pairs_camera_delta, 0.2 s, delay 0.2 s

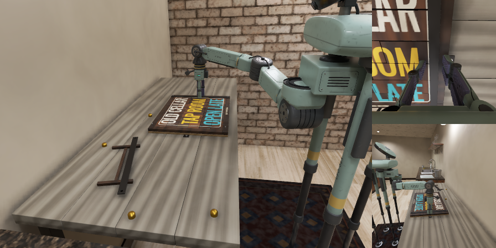R 83 -175 1394, 4 90 43, 18 -43 89, 39. Base. Camera 479, -4 -90 -42

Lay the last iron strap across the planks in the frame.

position x=-15 y=-10 z=-39 rotation rx=+0.1 ry=+3.4 rz=+1.7 | base forward=+0 left=+0 turn_left=+0.0
